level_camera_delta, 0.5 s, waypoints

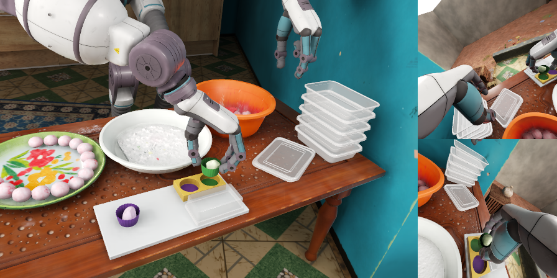R 44 415 573, 0 100 -1, 99 0 -12, 39, tips 21 27 153, 34 87 155, 9 87 154. L 228 257 779, -1 100 1, -49 -1 87, 28, tips 21 -25 153, 22 -91 155, 9 -54 93. Camera 504, 5 53 85, 100 -9 0

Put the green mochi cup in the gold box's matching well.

R505512508501489500485t500503500i500499500m500499500 L500500500500500500501t500500500i500501500m500500500
